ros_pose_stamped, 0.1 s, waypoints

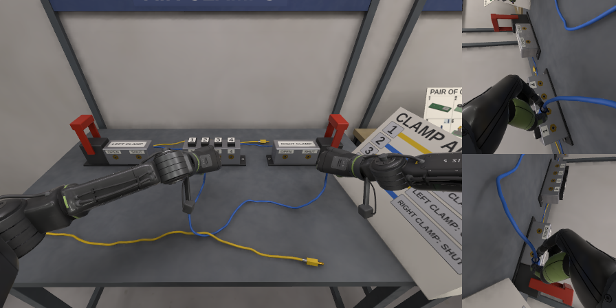R 601 -319 99, 68 -35 -64, 44 90 -2, 2, tips 16 36 124, 19 61 126, 7 45 63, -10 43 56, -22 42 51. L 614 86 96, 70 29 -65, -36 93 2, 4, tips 13 -31 125, 17 -55 126, 7 -45 63, -10 -43 56, -22 -42 51. Base. Head 0 37. Camera 110 -1 532, 79 0 -61, 0 -100 0
right_pose: {position: {x: 0.6013, y: -0.3185, z: 0.0988}, orientation: {x: 0.199, y: 0.884, z: -0.106, w: 0.410}}
right_gripper: {position: 0.0021}
right_thumb: {thumb_x: 0.0161, thumb_y: 0.0357, thumb_z: 0.1239}
right_index: {index_x: 0.0189, index_y: 0.0607, index_z: 0.1261}
right_middle: {middle_x: 0.0067, middle_y: 0.0448, middle_z: 0.0632}
right_ring: {ring_x: -0.0101, ring_y: 0.0432, ring_z: 0.0558}
right_little: {little_x: -0.0221, little_y: 0.0423, little_z: 0.0506}
left_pose: {position: {x: 0.6143, y: 0.0864, z: 0.0964}, orientation: {x: -0.164, y: 0.893, z: 0.085, w: 0.410}}
left_gripper: {position: 0.0043}
left_thumb: {thumb_x: 0.0129, thumb_y: -0.0307, thumb_z: 0.1250}
left_index: {index_x: 0.0169, index_y: -0.0551, index_z: 0.1261}
left_middle: {middle_x: 0.0066, middle_y: -0.0449, middle_z: 0.0629}
left_ring: {ring_x: -0.0099, ring_y: -0.0431, ring_z: 0.0559}
left_little: {little_x: -0.0218, little_y: -0.0418, little_z: 0.0510}
base: {forward: 0.0000, left: 0.0000, turn_left: 0.000}
head: {pan: -0.001, tilt: 0.651}

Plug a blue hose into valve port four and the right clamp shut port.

right_pose: {position: {x: 0.6435, y: -0.3108, z: 0.1045}, orientation: {x: 0.091, y: 0.901, z: -0.052, w: 0.420}}
right_gripper: {position: 0.0000}
right_thumb: {thumb_x: 0.0191, thumb_y: 0.0597, thumb_z: 0.1139}
right_index: {index_x: 0.0199, index_y: 0.0357, index_z: 0.1147}
right_middle: {middle_x: 0.0066, middle_y: 0.0449, middle_z: 0.0632}
right_ring: {ring_x: -0.0101, ring_y: 0.0431, ring_z: 0.0556}
right_little: {little_x: -0.0216, little_y: 0.0419, little_z: 0.0510}
left_pose: {position: {x: 0.6480, y: 0.0426, z: 0.1038}, orientation: {x: -0.078, y: 0.904, z: 0.038, w: 0.419}}
left_gripper: {position: 0.0004}
left_thumb: {thumb_x: 0.0180, thumb_y: -0.0601, thumb_z: 0.1138}
left_index: {index_x: 0.0209, index_y: -0.0288, index_z: 0.1131}
left_middle: {middle_x: 0.0066, middle_y: -0.0445, middle_z: 0.0632}
left_ring: {ring_x: -0.0103, ring_y: -0.0427, ring_z: 0.0558}
left_little: {little_x: -0.0212, little_y: -0.0411, little_z: 0.0512}
base: {forward: 0.0001, left: 0.0002, turn_left: 0.000}
head: {pan: -0.015, tilt: 0.656}
